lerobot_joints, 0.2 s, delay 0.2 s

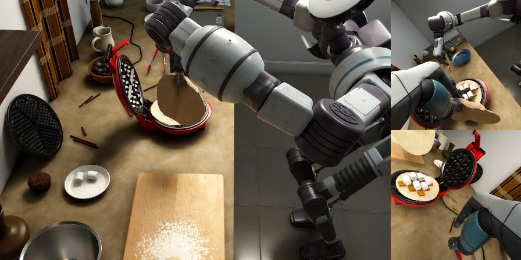R joints 126 59 -68 120 84 -76 27, 680 -169 139, 0 0 -100, 82 57 0, 13, tips 21 34 154, 23 81 155, 8 54 93. L joints -23 130 82 91 137 -83 -48, 687 192 273, 0 5 -100, 6 100 5, 0, tips 21 -47 153, 35 -60 154, 6 -63 153. Torso joints 291. Camera 727 1212 999, -6 -74 -67, -100 9 0
{"right_j1.pos": 125.5, "right_j2.pos": 58.8, "right_j3.pos": -68.0, "right_j4.pos": 119.5, "right_j5.pos": 83.9, "right_j6.pos": -76.0, "right_j7.pos": 27.3, "right_grip.pos": 11, "right_thumb_x.pos": 20.9, "right_thumb_y.pos": 34.5, "right_thumb_z.pos": 153.6, "right_index_x.pos": 23.1, "right_index_y.pos": 81.4, "right_index_z.pos": 155.3, "right_middle_x.pos": 8.5, "right_middle_y.pos": 54.0, "right_middle_z.pos": 92.6, "left_j1.pos": -22.8, "left_j2.pos": 129.7, "left_j3.pos": 82.1, "left_j4.pos": 91.4, "left_j5.pos": 136.9, "left_j6.pos": -83.4, "left_j7.pos": -48.5, "left_grip.pos": 0, "left_thumb_x.pos": 21.1, "left_thumb_y.pos": -47.2, "left_thumb_z.pos": 152.7, "left_index_x.pos": 35.5, "left_index_y.pos": -60.0, "left_index_z.pos": 154.2, "left_middle_x.pos": 6.1, "left_middle_y.pos": -62.6, "left_middle_z.pos": 153.2, "t1.pos": 291.3}

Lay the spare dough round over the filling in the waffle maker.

{"right_j1.pos": 125.4, "right_j2.pos": 58.8, "right_j3.pos": -68.1, "right_j4.pos": 119.6, "right_j5.pos": 83.8, "right_j6.pos": -75.8, "right_j7.pos": 27.3, "right_grip.pos": 11, "right_thumb_x.pos": 21.1, "right_thumb_y.pos": 34.5, "right_thumb_z.pos": 153.6, "right_index_x.pos": 22.6, "right_index_y.pos": 81.6, "right_index_z.pos": 155.3, "right_middle_x.pos": 8.4, "right_middle_y.pos": 54.2, "right_middle_z.pos": 92.3, "left_j1.pos": -24.7, "left_j2.pos": 131.7, "left_j3.pos": 83.7, "left_j4.pos": 93.7, "left_j5.pos": 137.7, "left_j6.pos": -78.0, "left_j7.pos": -45.1, "left_grip.pos": 0, "left_thumb_x.pos": 24.5, "left_thumb_y.pos": -72.4, "left_thumb_z.pos": 142.8, "left_index_x.pos": 28.6, "left_index_y.pos": -44.8, "left_index_z.pos": 147.4, "left_middle_x.pos": 6.8, "left_middle_y.pos": -56.3, "left_middle_z.pos": 150.2, "t1.pos": 292.6}
